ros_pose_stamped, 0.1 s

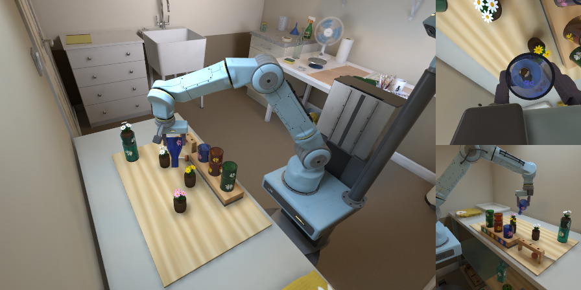R 568 -268 214, 1 -4 -100, -91 41 -2, 57. Base. Camera 790 405 762, -44 -65 -62, -85 52 6
pose: {position: {x: 0.5684, y: -0.2679, z: 0.2138}, orientation: {x: 0.541, y: -0.841, z: 0.017, w: 0.007}}
gripper: {position: 0.0567}
base: {forward: 0.0000, left: 0.0000, turn_left: 0.000}

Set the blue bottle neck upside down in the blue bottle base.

pose: {position: {x: 0.5322, y: -0.2757, z: 0.2325}, orientation: {x: 0.543, y: -0.834, z: 0.062, w: 0.083}}
gripper: {position: 0.0528}
base: {forward: 0.0000, left: 0.0001, turn_left: 0.000}
